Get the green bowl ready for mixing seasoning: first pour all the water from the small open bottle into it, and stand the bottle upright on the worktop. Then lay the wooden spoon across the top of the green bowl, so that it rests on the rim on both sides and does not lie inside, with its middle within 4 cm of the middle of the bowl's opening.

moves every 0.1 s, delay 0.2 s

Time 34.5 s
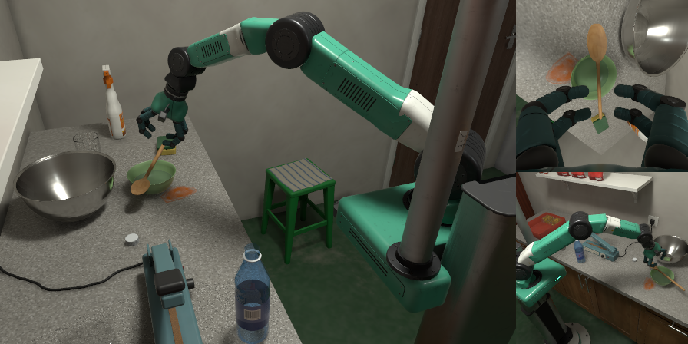C532 R430633504457590510410457505032t518476630i518524631m482524631r482476631e520554463

hold
hold
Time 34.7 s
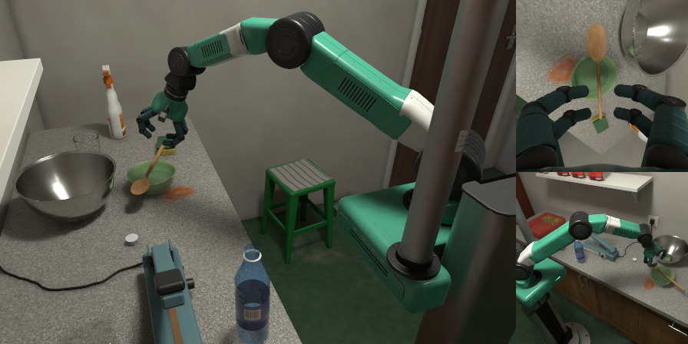C532 R430633504457590510410457505032t518476630i518524631m482524631r482476631e520554463

hold
hold
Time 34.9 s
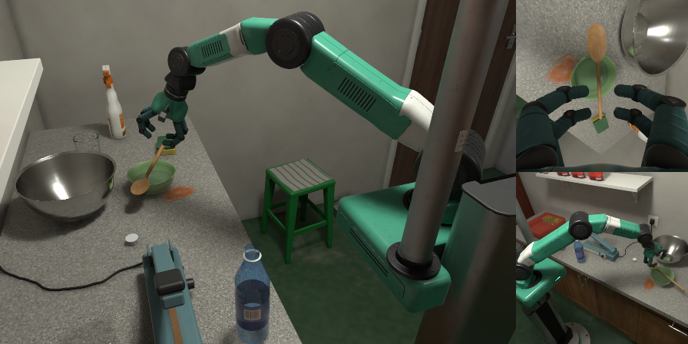C532 R430633504457590510410457505032t518476630i518524631m482524631r482476631e520554463

hold
hold
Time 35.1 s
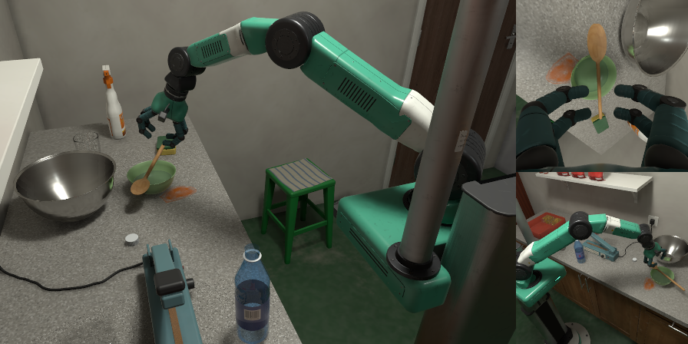C532 R430633504457590510410457505032t518476630i518524631m482524631r482476631e520554463

done
